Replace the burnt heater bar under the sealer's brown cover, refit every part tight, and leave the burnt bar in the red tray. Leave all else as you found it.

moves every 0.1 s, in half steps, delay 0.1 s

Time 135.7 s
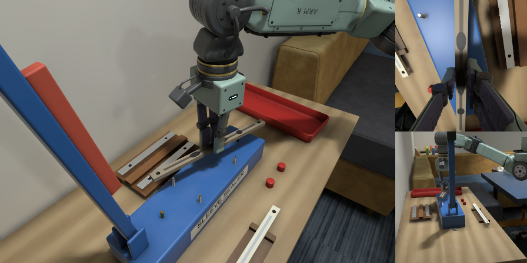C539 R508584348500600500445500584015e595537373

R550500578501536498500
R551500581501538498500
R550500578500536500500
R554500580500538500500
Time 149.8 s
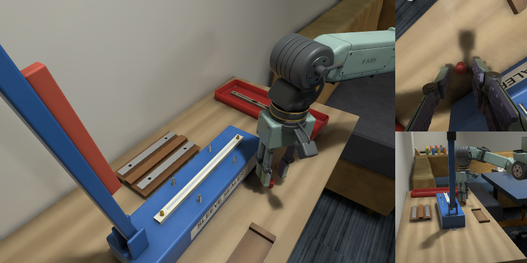C539 R538604344500600500403500475033e622557377

hold
R500510500500486500500
R501522503500472500500
R502530501500466500500
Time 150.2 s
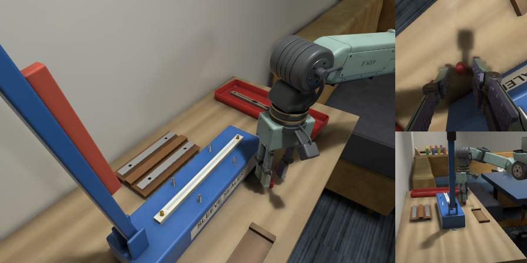C539 R538606344500600500405499469033e622557377

R500528500500468500476
R498518499500480500500
R500508500
hold
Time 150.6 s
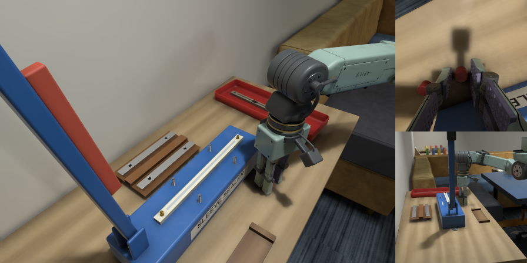C539 R538611344500600499412499452023e622562378

hold
hold
hold
hold
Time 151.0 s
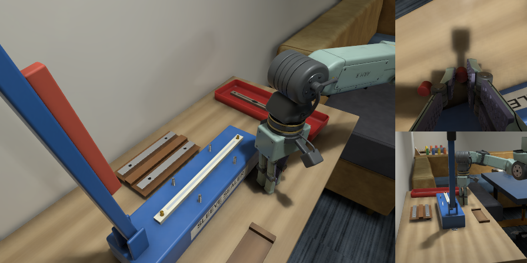C539 R539611344500600499412499452016e622562378

R500484500500494500500
R500464500500488500500
R498436499500486500500e501434489
R493414497500486500500e493418486
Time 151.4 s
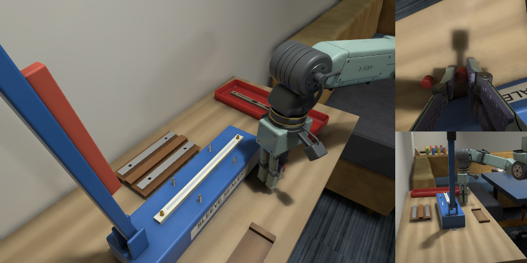C539 R539606344500600499415499447016e621561378

R475404488500486500500
R452414476500484500500
R429442463501484498500
R413466454500486500500
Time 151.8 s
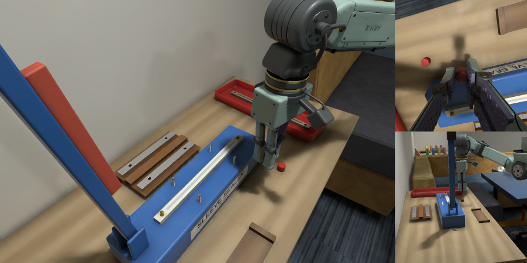C539 R531587340500600500421500438016e615546376

R406488450500486500500
R404498451499486502500
R400502450501486503500
R404502451501486503500
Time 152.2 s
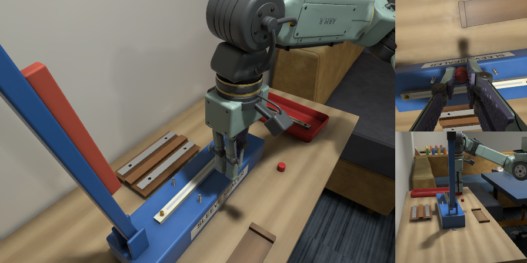C539 R511584330501600500428500430016e591541373

R404500449499486502500
R406502450499486502500
R416508457501486503500
R428516465501486503500
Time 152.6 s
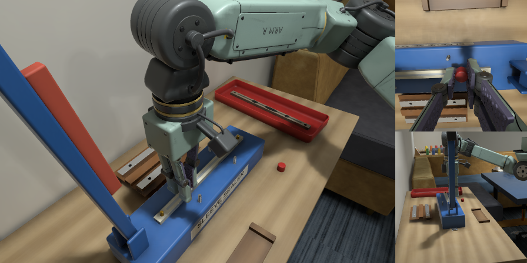C539 R491584319501600500436500423016e570540366

R455526477499486502500
R480532491499486502500
R496522500
hold
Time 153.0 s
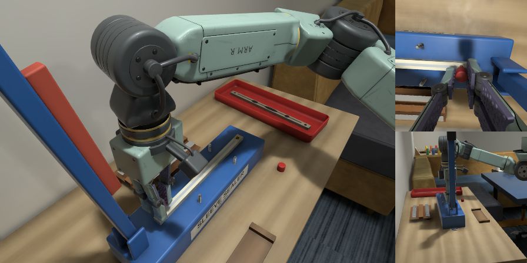C539 R483589315500600500444500417016e559543362

R500502500
hold
hold
R502506501
R502512501
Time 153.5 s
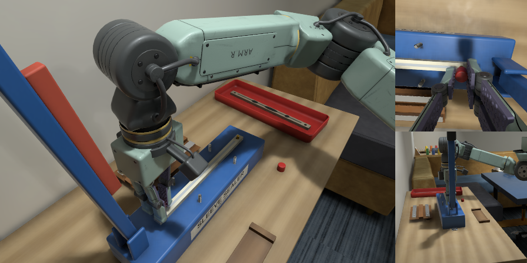C539 R483590315500600500444499417016e560544362

R502514501
R500514500
R500508500
hold
